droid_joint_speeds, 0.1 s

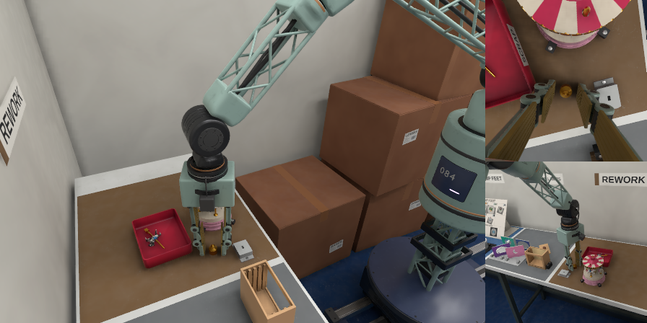R joints 4 59 78 0 42 -70, 960 -69 27, 0 0 -100, -91 41 0, 42. Torso joints 160. Camera 1135 501 668, -35 -76 -54, -91 42 0

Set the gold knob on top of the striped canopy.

[0.00, 0.00, 0.00, 0.00, 0.02, 0.00, 0.94, 0.000]
